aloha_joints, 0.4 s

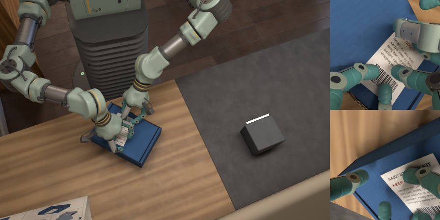R joints 92 24 -82 81 -121 92 43, 627 -63 937, 26 27 -93, -95 26 -19, 49, tips 0 -32 147, 29 17 147, -27 16 147. L joints 117 19 -125 107 -110 36 41, 551 -24 926, 40 -43 -81, 54 -60 59, 19, tips 0 18 146, 15 -8 146, -15 -9 146. Torso joints 275. Base. Camera 980 -70 2024, -36 16 -92, 26 96 6
[2.050, 0.323, -2.176, 1.869, -1.928, 0.634, 0.713, 0.13, 0.000, 0.018, 0.146, 0.015, -0.008, 0.146, -0.015, -0.009, 0.146, 1.607, 0.424, -1.439, 1.411, -2.114, 1.600, 0.756, 0.34, 0.000, -0.032, 0.147, 0.029, 0.017, 0.147, -0.027, 0.016, 0.147, 0.275, 0.000, 0.000, 0.000]

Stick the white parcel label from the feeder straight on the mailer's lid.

[2.027, 0.347, -2.183, 1.826, -1.805, 0.584, 0.519, 0.15, 0.000, 0.018, 0.146, 0.016, -0.010, 0.147, -0.016, -0.010, 0.146, 1.597, 0.423, -1.440, 1.406, -2.116, 1.593, 0.754, 0.37, 0.000, -0.032, 0.147, 0.035, 0.019, 0.149, -0.027, 0.016, 0.146, 0.275, 0.000, 0.000, 0.000]
